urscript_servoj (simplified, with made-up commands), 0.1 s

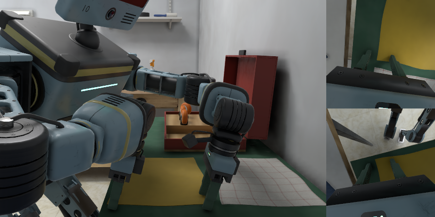R joints 111 39 -90 132 -86 94 70, 310 -144 816, -24 -8 -97, -40 92 3, 53. L joints 115 0 -90 66 99 -89 -91, 509 -59 815, -25 -8 -97, -40 92 3, 53. Torso joints 340. Base. Camera 654 -649 1150, -39 90 -19, 92 40 0
right: servoj([1.9390, 0.6726, -1.5746, 2.3035, -1.5073, 1.6421, 1.2303])
right: rq_move(132)
left: servoj([2.0102, 0.0074, -1.5692, 1.1487, 1.7272, -1.5565, -1.5957])
left: rq_move(132)
set_torso([0.340])
set_base([0.000, 0.000, 0.0000])

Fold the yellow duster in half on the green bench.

right: servoj([1.9308, 0.6746, -1.5801, 2.3005, -1.5215, 1.6369, 1.2247])
left: servoj([2.0031, 0.0040, -1.5718, 1.1397, 1.7222, -1.5527, -1.6016])
